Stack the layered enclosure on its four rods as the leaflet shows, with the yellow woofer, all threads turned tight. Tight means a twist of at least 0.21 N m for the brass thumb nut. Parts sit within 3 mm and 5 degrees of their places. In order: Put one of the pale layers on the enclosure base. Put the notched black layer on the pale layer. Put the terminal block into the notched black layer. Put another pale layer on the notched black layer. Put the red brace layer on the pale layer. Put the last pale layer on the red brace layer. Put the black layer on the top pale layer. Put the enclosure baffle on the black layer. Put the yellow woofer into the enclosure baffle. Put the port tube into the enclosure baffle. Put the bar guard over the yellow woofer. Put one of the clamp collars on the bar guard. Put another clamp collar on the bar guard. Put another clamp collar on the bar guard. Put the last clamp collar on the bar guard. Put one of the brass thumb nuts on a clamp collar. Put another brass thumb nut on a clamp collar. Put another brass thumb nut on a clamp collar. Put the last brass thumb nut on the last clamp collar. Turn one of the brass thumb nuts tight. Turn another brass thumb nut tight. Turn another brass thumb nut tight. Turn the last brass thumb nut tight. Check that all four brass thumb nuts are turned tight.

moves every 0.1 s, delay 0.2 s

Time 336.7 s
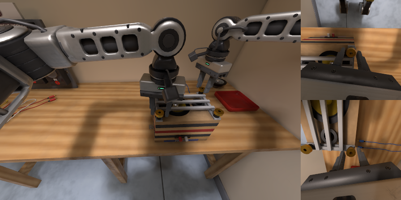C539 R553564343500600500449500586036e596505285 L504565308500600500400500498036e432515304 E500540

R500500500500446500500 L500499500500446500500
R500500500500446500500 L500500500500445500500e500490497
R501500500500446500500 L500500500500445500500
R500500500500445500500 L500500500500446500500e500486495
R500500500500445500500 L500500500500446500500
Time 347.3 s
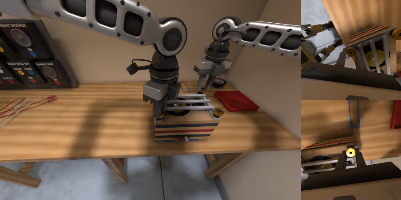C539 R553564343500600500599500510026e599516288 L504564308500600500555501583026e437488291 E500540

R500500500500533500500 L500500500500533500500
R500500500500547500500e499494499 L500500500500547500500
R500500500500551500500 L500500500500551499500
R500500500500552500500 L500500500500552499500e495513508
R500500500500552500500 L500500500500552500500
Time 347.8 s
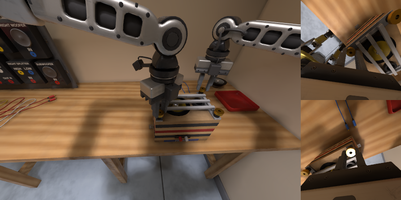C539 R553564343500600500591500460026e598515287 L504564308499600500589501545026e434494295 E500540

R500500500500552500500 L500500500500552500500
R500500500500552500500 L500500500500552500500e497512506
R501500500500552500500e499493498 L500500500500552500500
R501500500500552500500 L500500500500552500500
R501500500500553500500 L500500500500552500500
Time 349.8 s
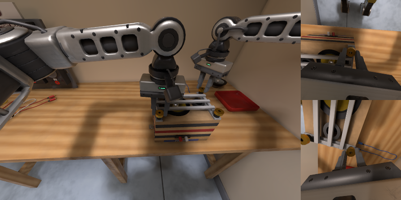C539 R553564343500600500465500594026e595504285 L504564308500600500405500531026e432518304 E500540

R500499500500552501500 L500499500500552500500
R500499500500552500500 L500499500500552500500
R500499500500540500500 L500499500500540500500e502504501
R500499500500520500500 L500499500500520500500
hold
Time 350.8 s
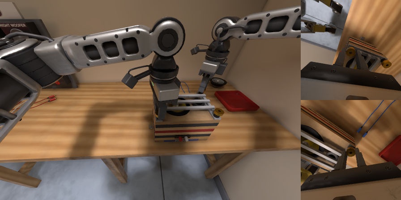C539 R553564343500600500564500577036e593499284 L504564308500600500481500598036e432521305 E500540

R500500500500496500500 L500500500500496500500
R500500500500477500500 L500500499500477500500
R500500500500457500500 L500500499500457500500e500494499
R500501500500448500500 L500501500500447500500
R500500500500446500500 L500501500500446500500e499491498
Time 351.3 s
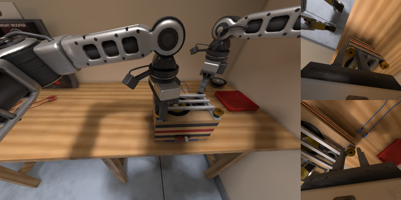C539 R553564343500600500544500590036e594501284 L504564308500600500458500591036e432520305 E500540

R500500500500446499500 L500500500500446500500
R500500500500446500500 L500499500500446500500
R500500500500446500500e502505501 L500499500500445500500e499491498
R500500500500446500500 L500500501500445500500
R500500499500445500500 L499500500500446500500e499490497
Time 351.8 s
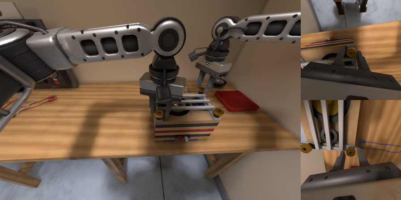C539 R553564343500600500447500585036e596505285 L504564308500600500401500512036e432516304 E500540

R500500500500445500500 L500500500500446500500
R500500500500446500500 L500500500500446500500
R500500500500446500500e502504501 L500500500500446500500e500489497
R500500500500446500500 L500500500500446500500
R500500500500446500500 L500500500500446500500
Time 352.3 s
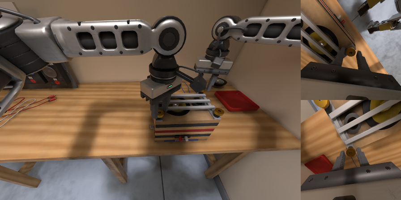C539 R553564343500600500400500498036e597509286 L504564308500600500439500421036e432511302 E500540

R500500500500446500500 L500500500500446500500e500490496
R500500500500446500500 L500500500500446500500
R500500500500446501500e501503500 L500500499500446500500e501486494
R500500500500446501500 L500500500500446500500
R500500500500446500500 L500499500500446500500
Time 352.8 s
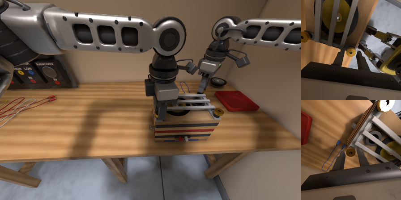C539 R553564343500600500449500414036e598512287 L504564308500600500535500406036e432505300 E500540

R500501500500445500500 L500500500500445500500e502486494
R500500500500445500500 L500500500500445500500
R500500500500446500500 L500500500500446500500
R500500500500446500500e500502500 L500500500500446500500e503486492
R500500500500446500500 L500500500500446500500
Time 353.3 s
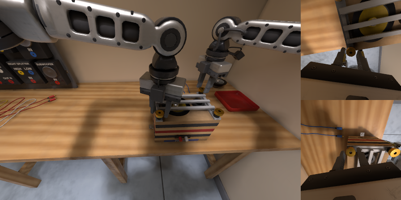C539 R553564343500600500548500412036e598515287 L504564308500600500598500482036e433498297 E500540

R500500500500446500500 L500499500500446500500e505484490
R500500500500448500500 L500500500500448500500
R500500500500459500500 L500500500501460500500
R500500500500473500500 L500500500500474500500
R500500500500487500500 L500500500500486500500
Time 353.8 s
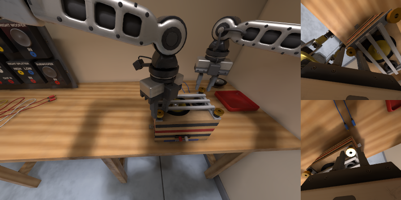C539 R553564343500600500600500491036e598516288 L504564308500600500569500572036e436490292 E500540

R500500500500496500500
R500500500
R500500500500500500464 L500500500500501500464
hold
hold
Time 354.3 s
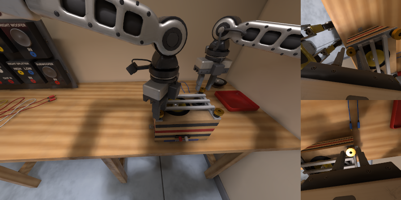C539 R553564343500600500600500509036e598517288 L504564308500600500555500583036e436489292 E500540

hold
R500500500500504500500 L500500500500504500500
R500500500500522500500 L500500500500523500500e497505504
R500500500500541500500 L500500500500543500500
R500500500500550500500e499494499 L500500500500552500500e494514509
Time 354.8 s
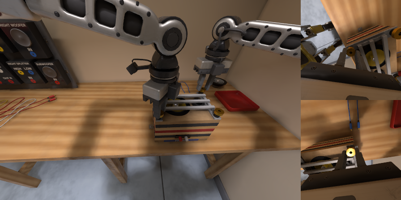C539 R553564343500600500600500502026e598516288 L504564308500600500561500579026e436490292 E500540

R500500500500552500500 L500500500500554500500
R500500500500552500500 L500500500500554500500e495514508
R500500500500552500500 L500500500499554500500
R500500500500552500500 L500500500499554500500
R500500500500552500500e499494499 L500499500500554500500e498512506
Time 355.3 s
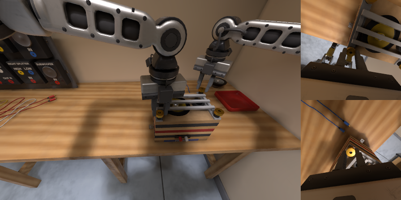C539 R553564343500600500561500421026e598514287 L504564308500600500600500493026e433499297 E500540

R500500500500552500500 L500499500500554500500
R500500500500552500500 L500499500500554500500
R500500500500552500500 L500499500500554500500e499511504
R500500500500552500500 L500499500500554500500
R500500500500552500500e499493498 L500499500500554500500e499510504
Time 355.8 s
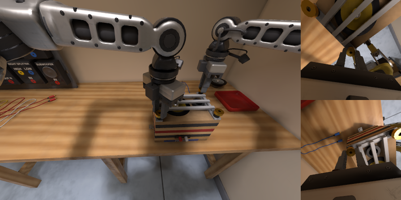C539 R553564343500600500477500403026e598512287 L504565308500600500555500416026e432505300 E500540

R500500500500552500500 L500499500500554500500
R500500500500552500500 L500499500500549500500
R500500499500552500500 L500499500500544500500e500507502
R500499499500551500500 L500499500500542500500
R500499499500551500500e498492498 L500499500500539500500
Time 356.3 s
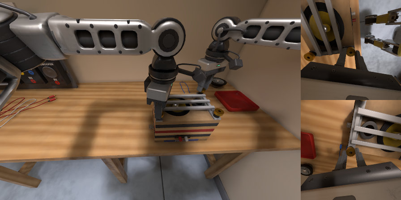C539 R553564343500600500406500465026e597510286 L504565308500600500460500408026e432511302 E500540

R500499499500552500500 L500499500500524500500
R500499499500552500500
R500499500500552500500
R500499500500552500500e497492498 L500499500500501500500
R500499500500552500500
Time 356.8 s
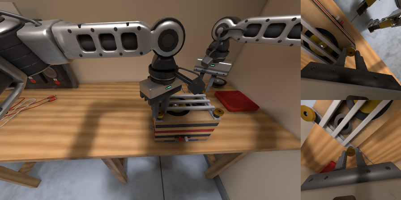C539 R553564343500600500424500565026e596506285 L504565308500600500419500441026e431513303 E500540

R500499500500552500500
R500499500500552500500
R500499500500552500500
R500499500500552500500e496490497
R500499500500548500500
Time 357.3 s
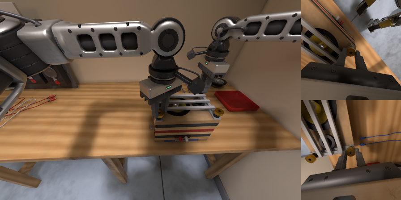C539 R553564343500600500512500599026e594502285 L504564308500600500419500441026e432513303 E500540

R500499500500530500500
R500499500500511500500
hold
hold
R500499500500500500510
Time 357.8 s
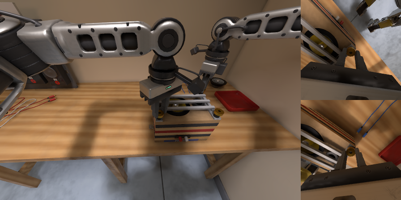C539 R553564343500600500564500577026e593500284 L504565308500600500419500442026e431513303 E500540

hold
hold
hold
R500500500500496500500
R500500500500477500500
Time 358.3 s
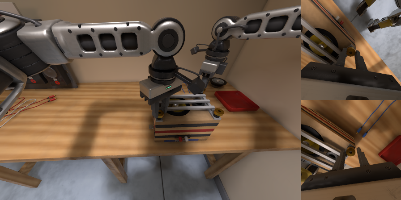C539 R553564343500600500564500577036e593500284 L504565308500600500419500442026e432513303 E500540

R500501500500456500500
R500501500500447500500
R500500499500446500500
R500499500500446500500e503505500
R500500500500445500500
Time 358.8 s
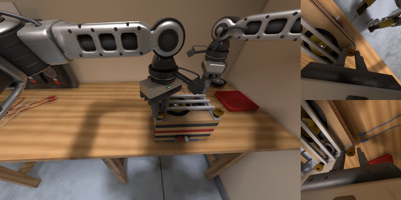C539 R553564343500600500504500600036e595504285 L504565308500600500419500442026e432513303 E500540

R500500500500445500500
R500500500500445500500
R500500500500445500500
R500500500500446500500e502504500
R500500500500446500500
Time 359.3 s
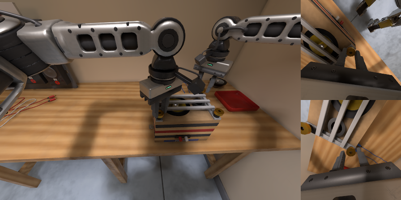C539 R553564343500600500416500555036e596507286 L504565308500600500419500442026e432513303 E500540

R500500500500445500500
R500500500500445500500
R500500500500446500500e502504500
R500500500500446500500
R500500500500445500500
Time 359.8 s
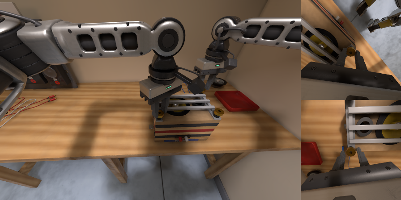C539 R553564343500600500410500456036e597510286 L504564308500600500419500442026e431513303 E500540

R500500500500445500500
R500500500500445500500e501503500
R500500499500445500500
R500500499500446500500
R500500500500446500500
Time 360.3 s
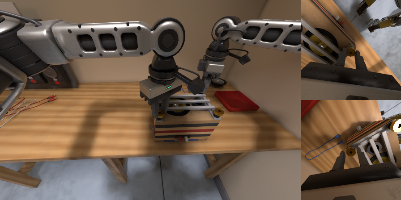C539 R553564343501600500492500400036e598513287 L504564308500600500419500442026e432513303 E500540

R500500500500447500500
R500500500500459500500e500500500
R500500500500473500500
R500500500500486500500
R500500500
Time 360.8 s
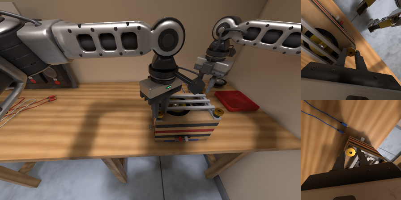C539 R553564343500600500572500431036e598514287 L504564308500600500419500442026e432513303 E500540

hold
R500500500500500500464
hold
hold
hold
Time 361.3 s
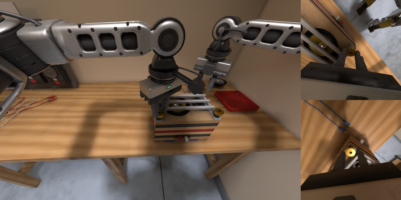C539 R553564343500600500577500437026e598514287 L504564308500600500419500442026e432513303 E500540

R500500500499504500500 L500499500500503500500
R500500500499520500500 L500499500500517500500
R500500500500536500500 L500499500500532500500
R500500500500544500500 L500499500500540500500e501504501
R500500500500545500500 L500499500500542500500
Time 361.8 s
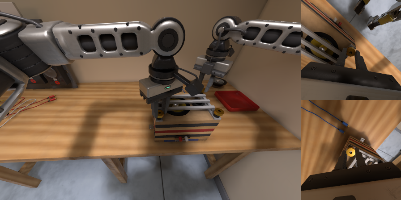C539 R553564343500600500556500417026e598514287 L504564308500600500407500463026e432515304 E500540

R500500500500545500500 L500499500500542500500
R500500500500546500500e499493499 L500499499500542500500
R500500500500546500500 L500499499500542500500
R500500500500545500500 L500499499500542500500
R500500500500545500500 L500499500500543500500e502504501
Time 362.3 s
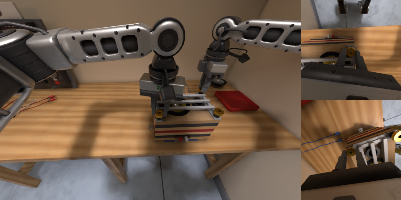C539 R553564343500600500474500403026e598512287 L504565308500600500407500538026e432519304 E500540

R500500500500545500500 L500499500500540500500
R500500500500544500500 L500500500500525500500
R500500500500543500500
R500500500500542500500e497493499 L500500500500502500500
R500500500500539500500
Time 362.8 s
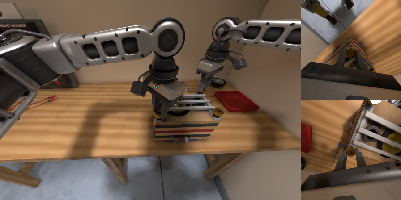C539 R553564343500600500411500454026e598511286 L504565308500600500440500580027e432521305 E500540

R500500500500524500500
R500500500500509500500
hold
hold
hold
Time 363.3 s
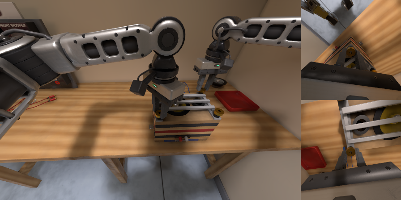C539 R553564343500600500401500489026e597509286 L504564308500600500440500580027e432520305 E500540

hold
hold
L500501500
R500501500
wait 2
R500501500500518500500
R500501500500535500500
R500501500499542500500
R500501500499543500500
R500500500500543500500e498493498
R500500500500542500500
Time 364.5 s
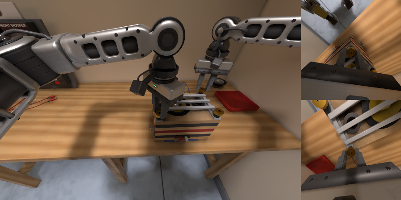C539 R553564343500600500407500536028e596508286 L504564308500600500440500580027e432520305 E500540

R501500500500542500500
R501500501500542500500
R501500500500542500500
R500500500500539500500
R500500500500525500500
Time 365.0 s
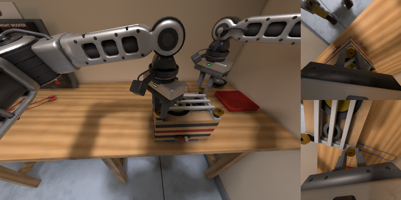C539 R553564343500600500459500591028e596505285 L504564308500600500440500580027e432520305 E500540

hold
hold
hold
R500500500500501500510 L500501500500500500510
R500500500500501500508 L500501500500500500509
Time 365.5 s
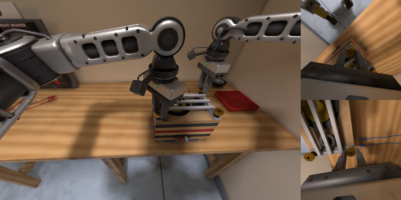C539 R553564343500600500487500599028e595504285 L504564308500600500440500580027e432520305 E500540

hold
hold
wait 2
R500496500 L500495500
R501491499500498500500 L500490501500498500500
R504485493500491500500e503492493 L497486505500490500500
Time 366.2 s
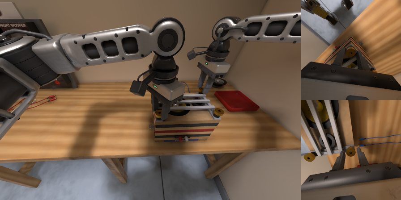C539 R553564343500600500488500599036e595504285 L503564308500600500440500580036e432521305 E500540

R509482486500482500500 L493483511500479500500
R514482477500468500500 L487483520500465500500e490485495
R518484469500456500500 L484486526500453500500
R514488463500450499500 L485488529500448500500
R506492462500449499500 L488490530500446500500
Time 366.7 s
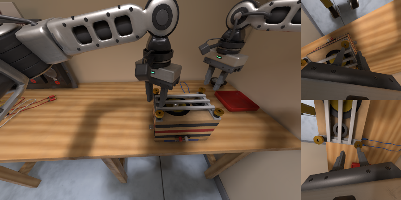C539 R559555334500600500445500583036e603503276 L499555316500600500408500540036e429514303 E500540

R496497462499448500500 L495494530500446501500e505490498
R488500463499450500500 L503498530500446501500e513490499
R486504468500458500500 L511500530500447500500e521494501
R488506475500467500500 L514502530501448500500e527498502
R493506486499481500500 L514505526501455500500e525500501
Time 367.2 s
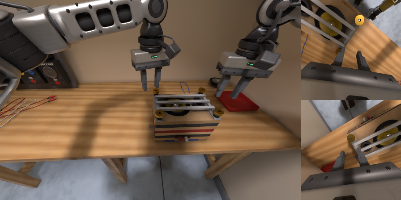C539 R557554314500600501400500506036e612507268 L498553332500600499418499443036e433511303 E500540

R497505495499493500500 L512506520501464500500
L507506511500479500500
L502505504500492500500
L500503501
hold
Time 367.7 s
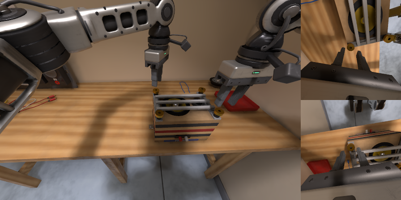C539 R555555310500600500401500488036e612508267 L502555341500600500460499408036e442511303 E500540

hold
hold
R500502500 L500503500
R500505500500499500500 L500507500
R500509500500498500500 L499513500500499500500
R500512500500497500500 L499518500500498500500
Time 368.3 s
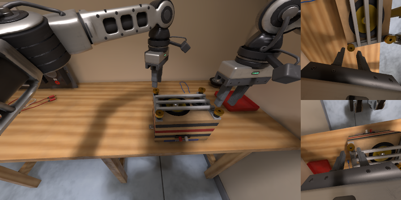C539 R555556310500600500401500488036e612508267 L502557341500600500460500408036e442512303 E500540

R500515500500497500500 L499517500
R500515501500497500500e501502500 L499513500
R500512500500497500500
R499508500500498500500 L500502499
R500504500
